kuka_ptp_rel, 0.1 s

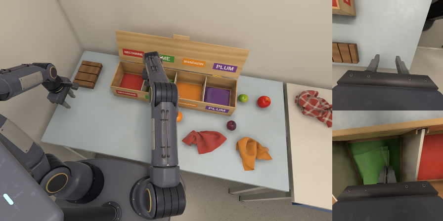R joints -17 78 -6 45 -15 64 24, 637 -27 37, 0 0 -100, 2 100 0, 4. L joints -21 18 -39 112 -11 48 80, 391 313 182, 0 0 -100, -100 1 0, 46. Torso joints 567. Base. Camera 40 -208 1003, 42 8 -90, 18 -98 0

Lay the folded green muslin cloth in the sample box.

R: PTP_REL {A1 -0.12, A2 0.36, A3 0.00, A4 -0.28, A5 0.02, A6 -0.04, A7 0.16}
R: GRIP(5.5)
